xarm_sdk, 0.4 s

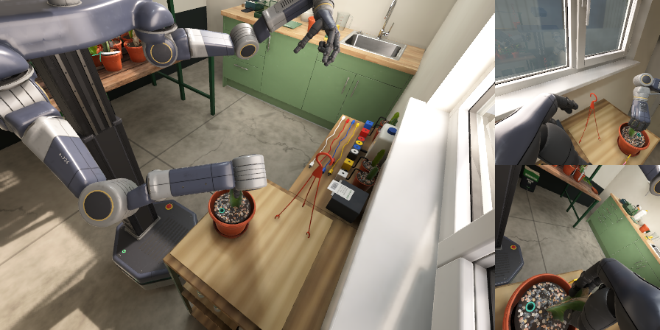R 510 34 206, 3 4 -100, -64 77 1, 17, tips 16 23 125, 22 57 126, 4 53 125, -12 48 122, -27 49 110. L 531 408 495, -16 -61 -78, -92 37 -10, 96, tips 15 12 123, 23 -105 124, 6 -106 125, -10 -40 70, -21 -38 63. Base. Camera 717 -338 769, -29 62 -73, 86 51 9
right.set_servo_cartesian([509.7, 33.6, 206.0, 179.2, 2.7, -140.5])
right.set_gripper_position(149)
right.move_thumb(15.7, 23.0, 124.7)
right.move_index(22.4, 56.6, 126.0)
right.move_middle(3.8, 53.1, 125.5)
right.move_ring(-12.3, 47.6, 121.8)
right.move_little(-27.1, 49.4, 109.5)
left.set_servo_cartesian([531.1, 408.2, 495.3, -172.4, -38.4, -116.3])
left.set_gripper_position(850)
left.move_thumb(15.2, 12.2, 123.0)
left.move_index(23.2, -105.2, 124.4)
left.move_middle(6.1, -106.1, 125.3)
left.move_ring(-9.7, -39.7, 69.6)
left.move_little(-21.5, -38.4, 63.2)
base.move(0.0, 0.0, 0.0)

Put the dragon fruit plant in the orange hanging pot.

right.set_servo_cartesian([510.8, 30.7, 202.6, 179.3, 2.4, -140.4])
right.set_gripper_position(196)
right.move_thumb(15.5, 19.5, 124.9)
right.move_index(22.4, 59.8, 126.0)
right.move_middle(3.5, 56.3, 125.4)
right.move_ring(-12.3, 51.2, 121.8)
right.move_little(-27.1, 53.0, 109.5)
left.set_servo_cartesian([523.6, 376.0, 443.1, -172.4, -38.4, -115.8])
left.set_gripper_position(580)
left.move_thumb(15.3, -7.9, 124.3)
left.move_index(23.9, -83.5, 125.6)
left.move_middle(6.1, -86.5, 125.3)
left.move_ring(-9.8, -39.7, 65.8)
left.move_little(-21.6, -39.3, 59.6)
